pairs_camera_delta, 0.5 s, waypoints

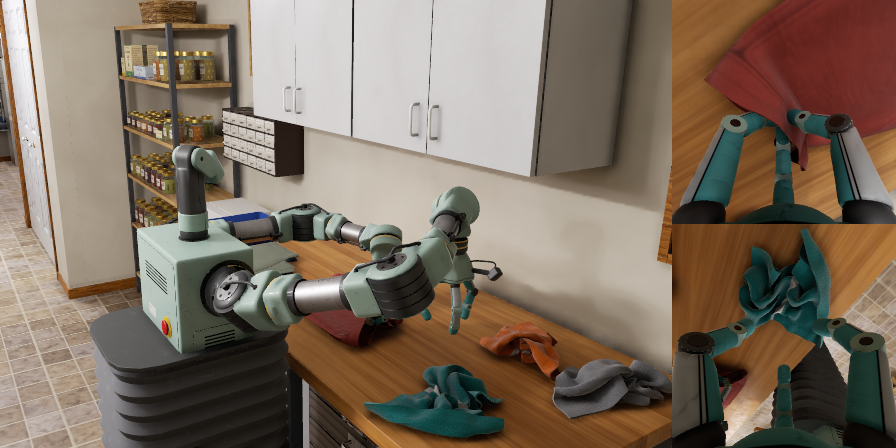R 236 197 1326, -1 96 28, -84 15 -52, 74, tips 0 -45 146, 39 22 146, -39 22 147. L 100 257 1689, -11 89 43, -53 -42 73, 5, tips 0 12 144, 7 -4 142, -9 -6 144. Base. Camera 765, 1 -96 -28

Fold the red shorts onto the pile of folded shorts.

R: position x=+0 y=+0 z=+0 grip=+1 thumb thumb_x=+0 thumb_y=+0 thumb_z=+0 index index_x=+0 index_y=+0 index_z=+0 middle middle_x=+0 middle_y=+0 middle_z=+0 | L: position x=-26 y=-69 z=+27 rotation rx=-2.4 ry=+0.4 rz=-1.6 grip=+9 thumb thumb_x=+0 thumb_y=-21 thumb_z=-13 index index_x=-23 index_y=+13 index_z=-18 middle middle_x=+24 middle_y=+15 middle_z=-20 | base forward=+0 left=+0 turn_left=+0.0
